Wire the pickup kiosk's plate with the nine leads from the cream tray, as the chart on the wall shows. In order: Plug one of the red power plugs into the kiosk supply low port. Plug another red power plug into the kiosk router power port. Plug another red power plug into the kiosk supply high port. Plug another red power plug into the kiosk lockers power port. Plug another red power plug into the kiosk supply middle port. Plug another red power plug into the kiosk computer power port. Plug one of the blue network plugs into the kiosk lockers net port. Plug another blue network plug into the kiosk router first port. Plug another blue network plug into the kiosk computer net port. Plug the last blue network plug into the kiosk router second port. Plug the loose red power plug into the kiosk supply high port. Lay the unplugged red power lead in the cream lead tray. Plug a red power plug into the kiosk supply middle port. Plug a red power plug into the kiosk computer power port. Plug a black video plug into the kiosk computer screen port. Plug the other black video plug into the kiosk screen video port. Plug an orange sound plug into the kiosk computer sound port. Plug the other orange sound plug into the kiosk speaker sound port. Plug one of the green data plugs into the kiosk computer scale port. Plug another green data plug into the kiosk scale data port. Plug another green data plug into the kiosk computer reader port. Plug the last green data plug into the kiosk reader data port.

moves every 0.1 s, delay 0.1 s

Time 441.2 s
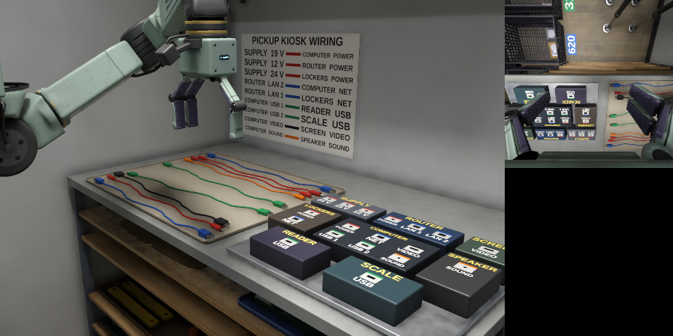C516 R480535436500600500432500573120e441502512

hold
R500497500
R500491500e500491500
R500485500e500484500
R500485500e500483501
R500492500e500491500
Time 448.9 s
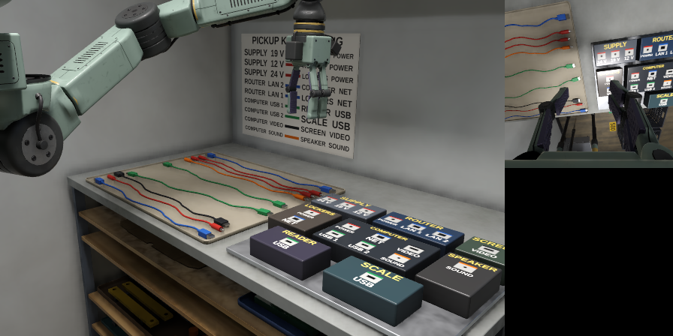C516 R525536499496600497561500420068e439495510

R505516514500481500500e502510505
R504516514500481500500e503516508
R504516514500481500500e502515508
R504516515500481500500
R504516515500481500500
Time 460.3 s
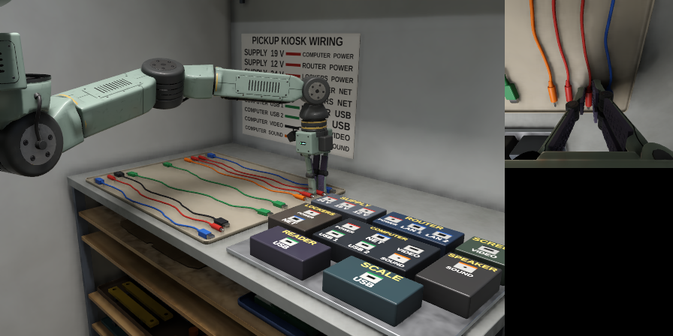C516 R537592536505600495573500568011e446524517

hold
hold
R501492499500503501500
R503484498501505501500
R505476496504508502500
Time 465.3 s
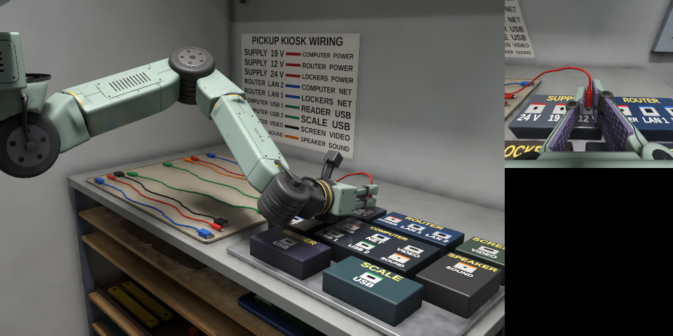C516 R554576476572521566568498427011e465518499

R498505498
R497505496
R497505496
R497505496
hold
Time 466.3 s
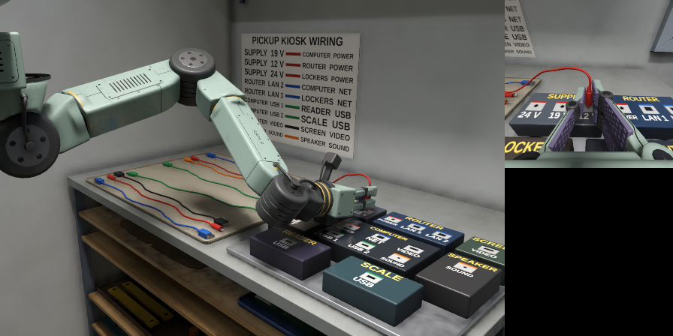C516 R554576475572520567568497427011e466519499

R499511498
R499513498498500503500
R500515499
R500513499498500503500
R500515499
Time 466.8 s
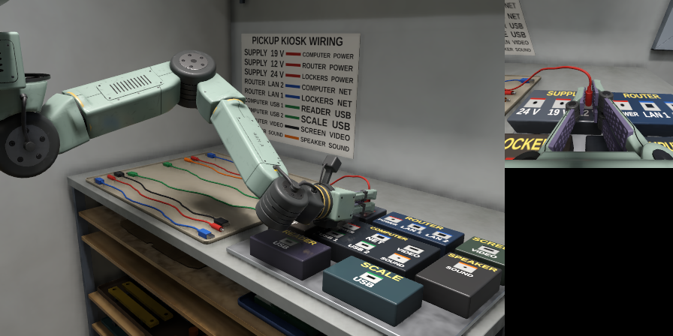C516 R554578475572521566568497427011e466520499

R500515500497501504500
hold
hold
R500510499499500502500
R500504499500500501500
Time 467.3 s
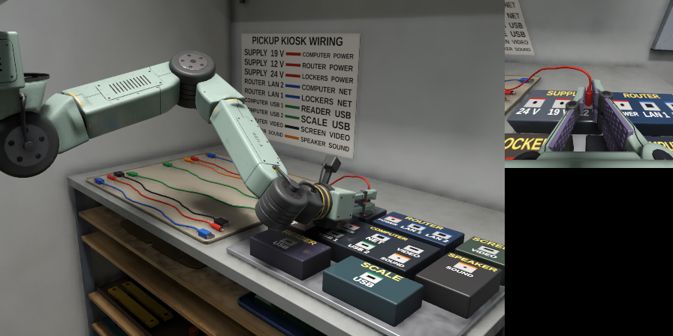C516 R554578475572522566568497427011e466520500

R500501499
R500499499500500501500
R500498499
Re500495499
hold
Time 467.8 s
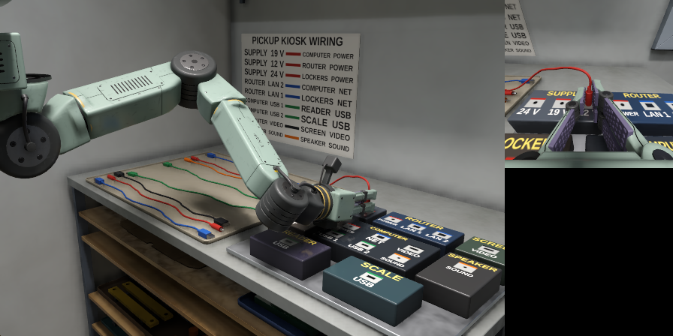C516 R554578475572521567568498427011e466520499

hold
R500500499
R500501500500500500511
hold
R500501500
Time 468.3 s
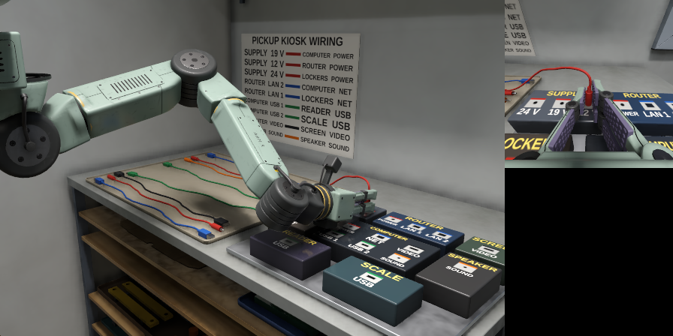C516 R554578475572521566568498427013e466519499

hold
R499500500
R496497496499500503500
R492494493497500506500
R489489491495501508500
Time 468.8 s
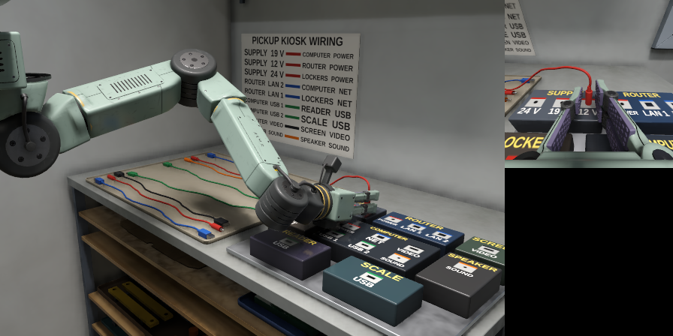C516 R553578474571523566568498427022e466518499

R489484491493501509500
R491478492490501511500
R493475495489502513500
R493474502489504513500e474487519
R492477509490507512500e470497525
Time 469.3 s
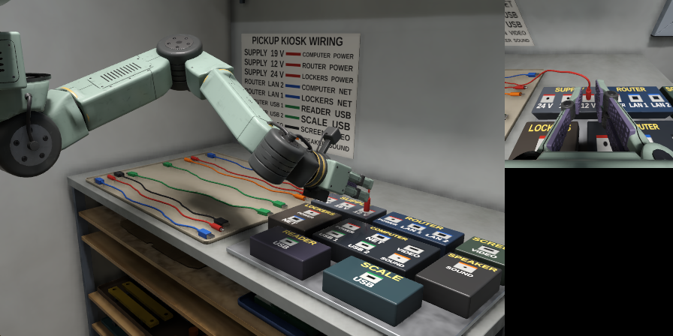C516 R548568470567545560567500425022e459510503

R491482518491510511500e463506532
R489486525492512510500e458516536
R488489532494514510500e454516534
R487491535495515509500
R487492536495516509500
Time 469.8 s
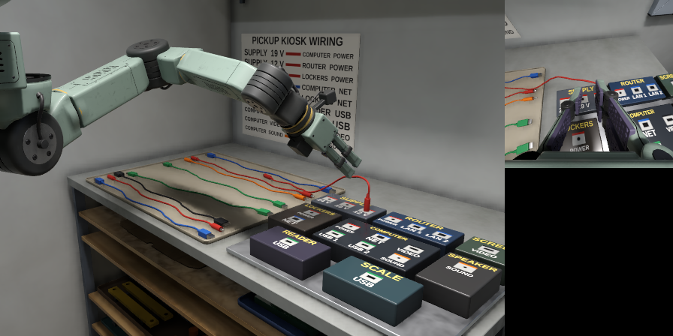C516 R543559480564566539551500414022e438513519

R486493535496516510500
R486492536496516510500
R486492536497516510500
R486492536498516510500
R486492535498516510500
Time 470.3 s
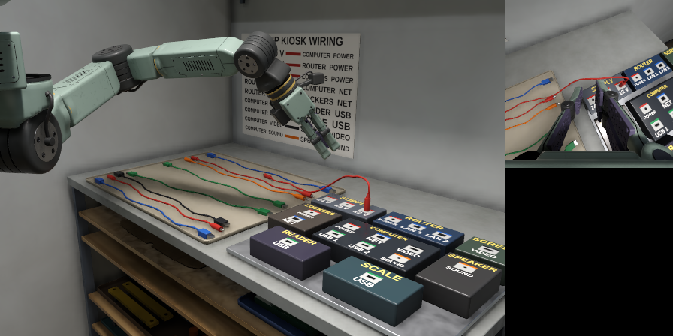C516 R535554499559579515525500403022e417516528

R486492536499516511500
R485492537500516511500
R485493536501516511500
R486494534501516511505
R486498534502516511500
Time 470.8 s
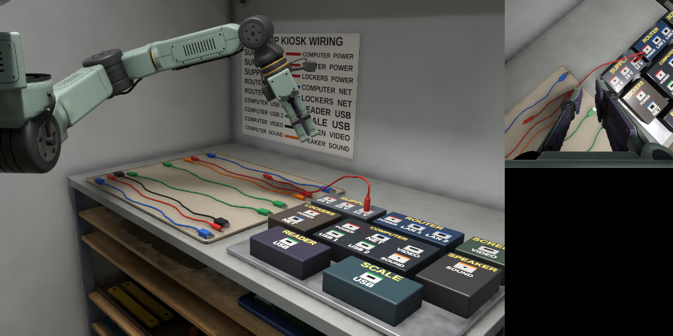C516 R527550518545589498496500400022e413518529

R487502534503516510512
R487507532503516510500
R487511532503516510509
R488514531504516509500
R488515531505517508513
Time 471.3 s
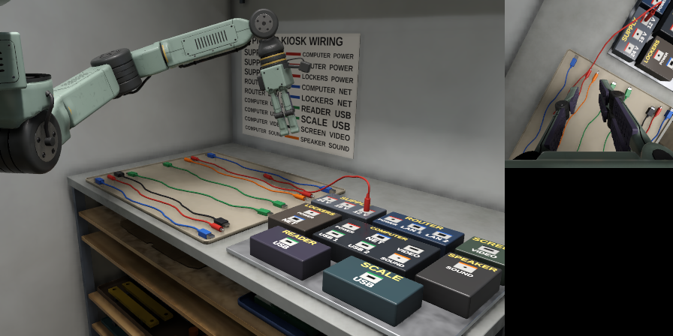C516 R520552535525596490466499406037e418518528

R488515531505517508500
R488515531506517508513
R488514530506516508500
R488515530507516508510
R488517529507516507500
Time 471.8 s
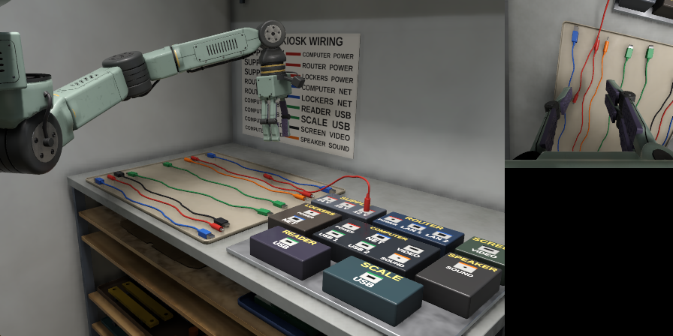C516 R513559552508599493439500421058e425519527

R490519527507515505505
R491523523506513504500
R493525520505512504500
R495524514504510503500
R497521509503508502500
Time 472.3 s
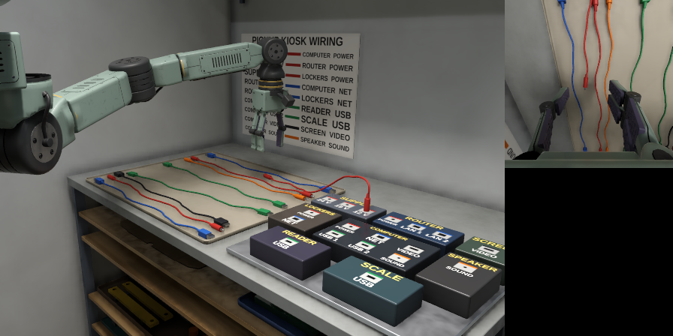C516 R508570565498600503421500439067e427523526

R498512504
hold
hold
hold
R502504500500500500489
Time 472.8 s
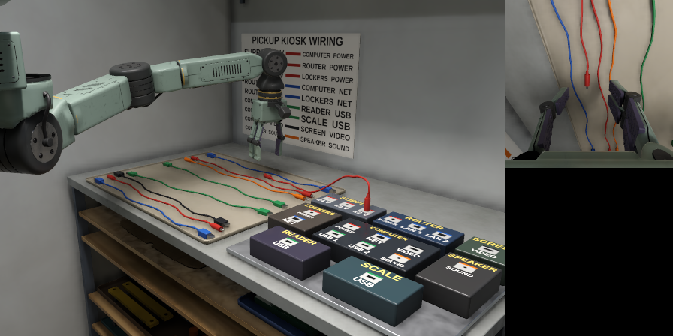C516 R506576567496600506416500445067e427525527

R503509499500500500475
R503513498
R503514497500501500467
R503514498
R504515498500500500476
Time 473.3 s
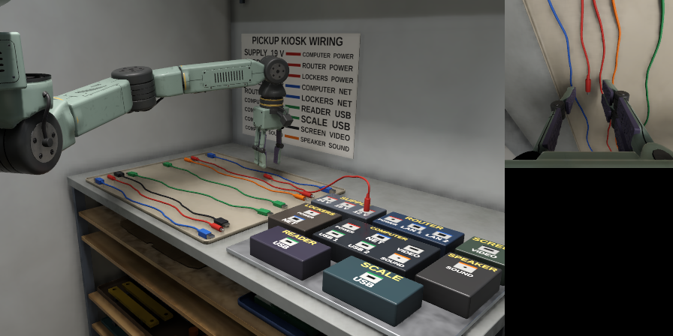C516 R508582566496600506416500446040e427527527

R503514498
R502512499
R501509500
R500508500
R500508499
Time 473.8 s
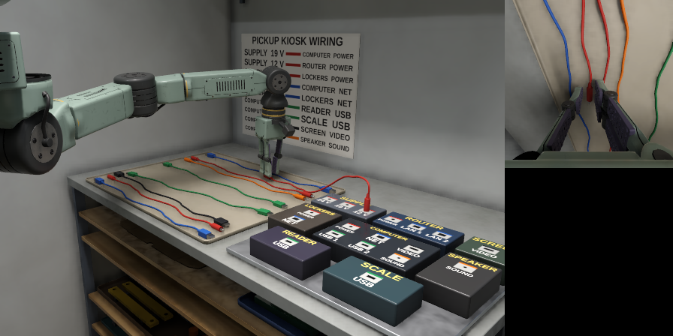C516 R509588566496600506416500445021e428531527

R500508500
R500507500
R500505500
R500503500
hold
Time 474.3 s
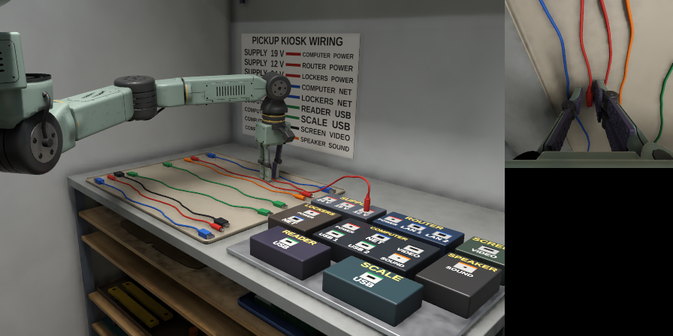C516 R509591566496600506416500445021e428532528

R500501500500501500487
hold
hold
hold
hold
hold
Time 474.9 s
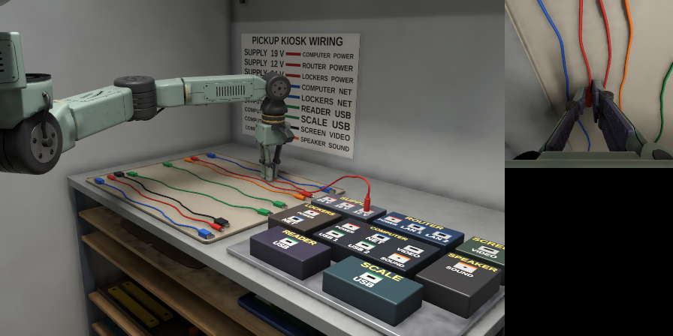C516 R509592566496600505416499446011e428533528

hold
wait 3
R501493498500495499500
R502486496499490498500
R504479493497487498500
R505476489496485498500
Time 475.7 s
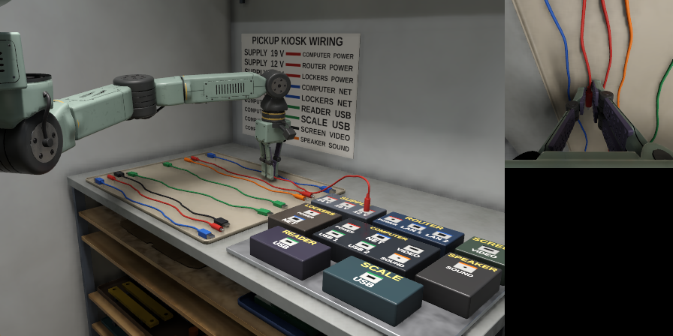C516 R509589565497600505420501441011e428531528

R507476484496483497500
R509477480496483496500
R511478476495483495500
R512480473495483494500
R513480472496483493500
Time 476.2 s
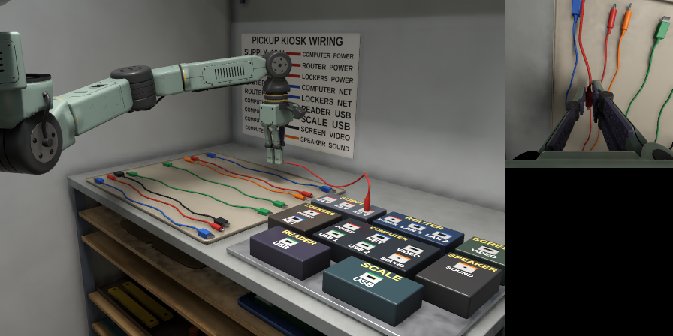C516 R514576556503600498441500419011e427527527

R514480471496483493500
R514480472496483493500
R513480472496483493500e494499502
R513480472497483492500e493498502
R514481472498483492500
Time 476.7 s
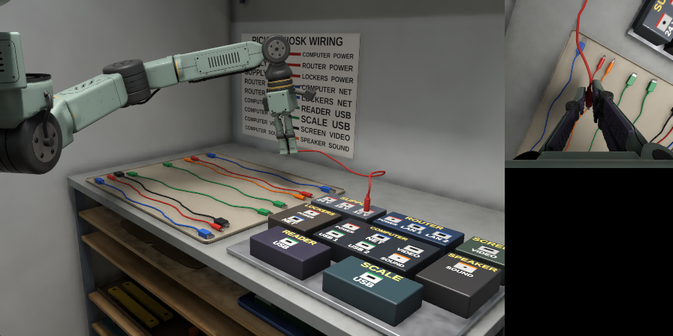C516 R521566541518598495469500405011e423524528

R514480472498483492500
R513479473498483492500
R513480472499483492500
R514482472500484492500
R515485470500484491500
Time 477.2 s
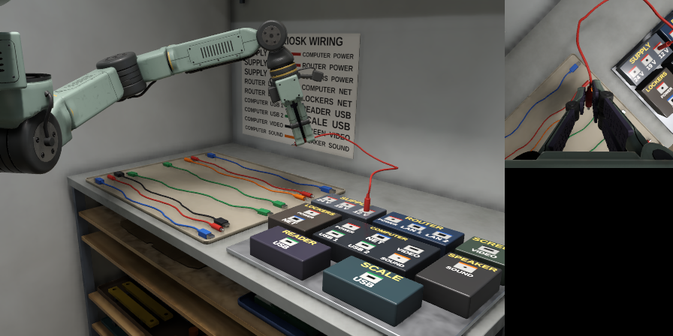C516 R528555526533595500501500400011e421519528

R516489468501485489500
R516497466502487488500
R517502465503488487500
R518507463503488485500
R519509462504489485500
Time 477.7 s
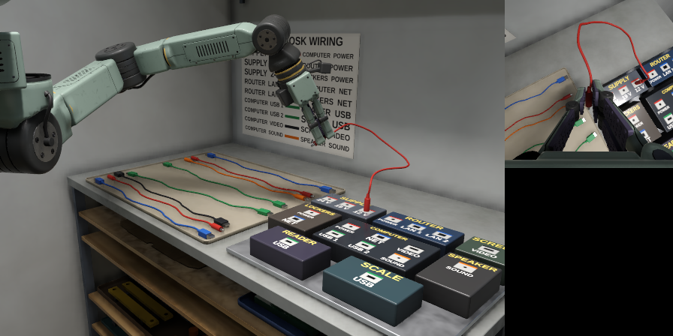C516 R537551509549586514527501404011e422514526

R519509461505490485500e520499493
R519509461506490485500e527500490
R518509463506489486500
R518509461507489486500
R518509462507489486500
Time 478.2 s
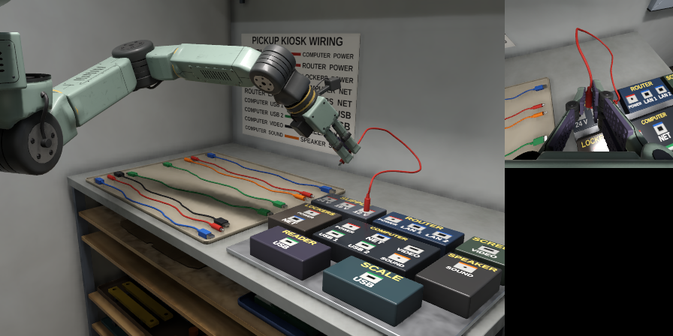C516 R547556489565568533545500411011e434513521

R518509463508490487500
R518510462509489487500
R518510463509489487500
R516510468509491488500
R515511476509493489500
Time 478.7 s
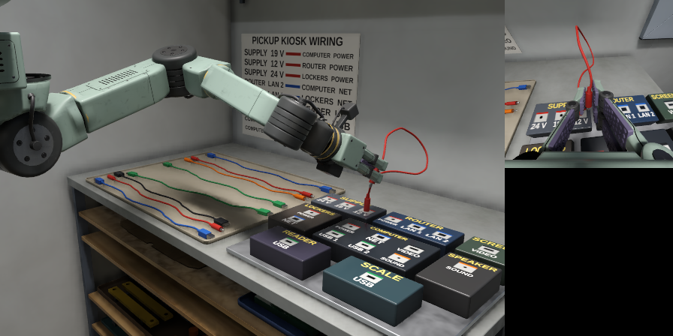C516 R557561469570545555562500421011e459516505

R513513487508495491500e525504470
R511516495507497492500e518497474
R509513502505499494500e510496484
R507511505504500495500e506499490
R504506504
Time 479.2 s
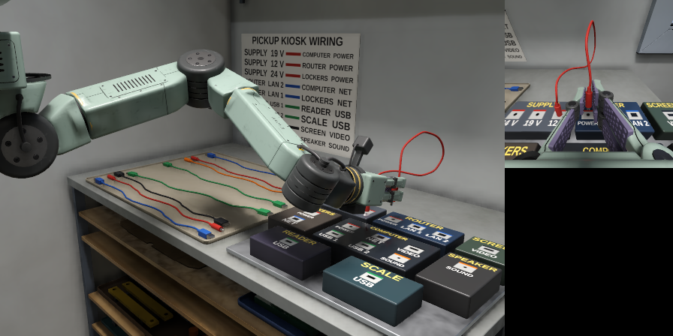C516 R564568463571524566568500427011e472518491

hold
hold
hold
R500507501
R499512501
